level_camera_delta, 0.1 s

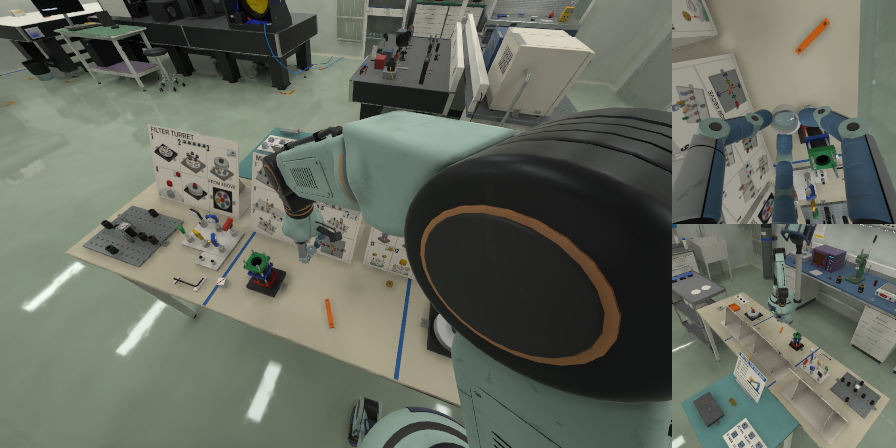R -72 496 319, 3 100 0, -89 3 -46, 26, tips 0 -23 146, 22 13 146, -12 7 146. Base. Camera 699, 0 78 63, 100 0 0

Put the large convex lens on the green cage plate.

R440503503500490501485t500507497i490493496m509497496 B500500500
